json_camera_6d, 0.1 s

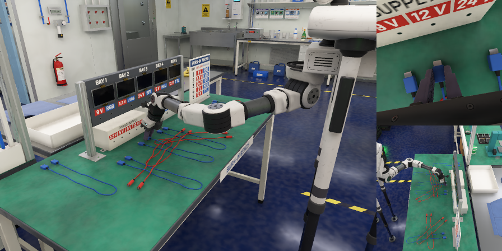R -197 54 1316, -33 76 57, 53 -35 77, 19. Base. Camera 587, -1 -92 -39
{"arm": {"position": [-0.197, 0.054, 1.316], "rotation": [-0.784, -0.551, 0.285, 0.528, -0.353, 0.772], "gripper": 0.019}, "base": [0.000, 0.000, 0.000]}

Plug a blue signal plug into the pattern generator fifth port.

{"arm": {"position": [-0.186, 0.027, 1.309], "rotation": [-0.756, -0.607, 0.244, 0.529, -0.349, 0.774], "gripper": 0.010}, "base": [0.000, 0.000, 0.000]}
